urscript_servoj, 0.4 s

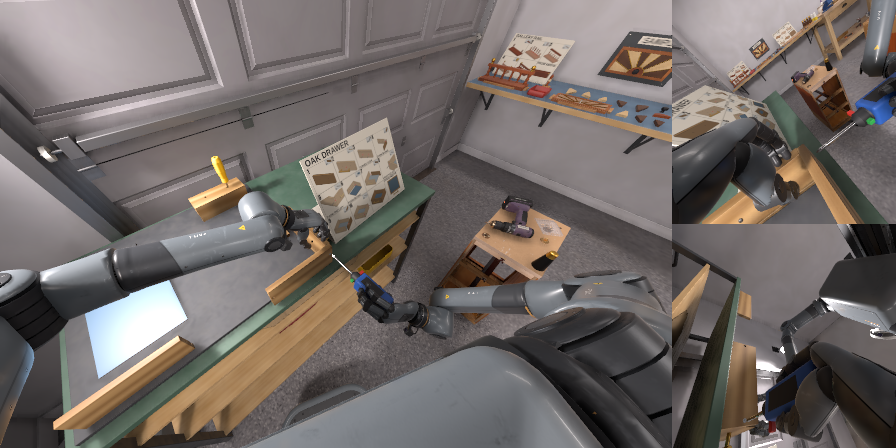R joints 8 67 -69 86 -148 -82 128, 351 -197 39, 90 42 7, -39 75 54, 35, tips 4 19 121, 25 66 124, 6 75 125, -14 66 121. L joints 67 39 -81 102 66 -36 12, 526 -102 100, 1 -9 -100, -34 94 -9, 31, tips 17 -23 123, 26 -70 125, 6 -71 125, -15 -70 121. Torso joints 722. Base. Camera 121 -27 634, 63 -22 -75, -33 -94 0
servoj([0.1399, 1.1707, -1.2070, 1.4935, -2.5846, -1.4242, 2.2341]) # right
rq_move(161) # right
set_thumb([0.004, 0.019, 0.121]) # right
set_index([0.025, 0.066, 0.124]) # right
set_middle([0.006, 0.075, 0.125]) # right
set_ring([-0.014, 0.066, 0.121]) # right
servoj([1.1622, 0.6731, -1.4117, 1.7761, 1.1498, -0.6257, 0.2083]) # left
rq_move(172) # left
set_thumb([0.017, -0.023, 0.123]) # left
set_index([0.026, -0.070, 0.125]) # left
set_middle([0.006, -0.071, 0.125]) # left
set_ring([-0.015, -0.070, 0.121]) # left
set_torso([0.722])
set_base([0.000, 0.000, 0.0000])

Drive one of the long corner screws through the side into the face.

servoj([0.1409, 1.1749, -1.2066, 1.4997, -2.5830, -1.4194, 2.2336]) # right
rq_move(201) # right
set_thumb([0.017, 0.064, 0.104]) # right
set_index([0.024, 0.043, 0.115]) # right
set_middle([0.006, 0.059, 0.120]) # right
set_ring([-0.013, 0.060, 0.119]) # right
servoj([1.1866, 0.6576, -1.4135, 1.7571, 1.2180, -0.6778, 0.1951]) # left
rq_move(181) # left
set_middle([0.006, -0.063, 0.126]) # left
set_ring([-0.015, -0.071, 0.121]) # left
set_base([0.000, 0.000, 0.0002])
